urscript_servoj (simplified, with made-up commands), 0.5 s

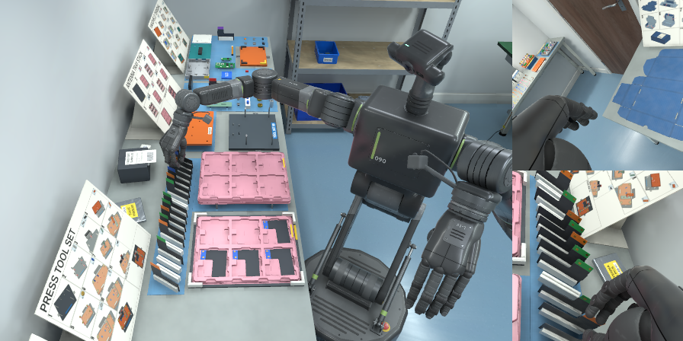R joints 119 108 -112 80 98 -62 -27, 310 -676 134, -5 3 -100, 100 -4 -6, 11, tips 15 34 124, 23 60 125, 6 60 126, -10 40 66, -21 39 59. L joints 109 18 -52 56 56 -103 28, 606 165 488, 0 0 -100, -100 0 0, 96, tips 15 12 123, 21 -106 124, 4 -106 125, -13 -107 122, -28 -104 102. Torso joints 292. Base. Camera 1109 106 1095, -64 -37 -67, -53 85 4
right: servoj([2.0835, 1.8780, -1.9556, 1.4007, 1.7051, -1.0887, -0.4698])
right: rq_move(226)
right: set_thumb([0.015, 0.034, 0.124])
right: set_index([0.023, 0.060, 0.125])
right: set_middle([0.006, 0.060, 0.126])
right: set_ring([-0.010, 0.040, 0.066])
right: set_little([-0.021, 0.039, 0.059])
left: servoj([1.9064, 0.3089, -0.9059, 0.9856, 0.9739, -1.8063, 0.4897])
left: rq_move(0)
left: set_thumb([0.015, 0.012, 0.123])
left: set_index([0.021, -0.106, 0.124])
left: set_middle([0.004, -0.106, 0.125])
left: set_ring([-0.013, -0.107, 0.122])
left: set_little([-0.028, -0.104, 0.102])
set_torso([0.292])
set_base([0.000, 0.000, 0.0000])

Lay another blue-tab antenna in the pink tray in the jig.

right: servoj([2.1228, 1.8283, -2.1550, 1.1834, 1.9368, -0.9418, -0.7974])
right: rq_move(224)
right: set_index([0.024, 0.060, 0.125])
right: set_ring([-0.010, 0.040, 0.065])
left: servoj([1.9057, 0.3103, -0.9057, 0.9859, 0.9743, -1.8063, 0.4891])
set_base([0.000, 0.000, 0.0001])
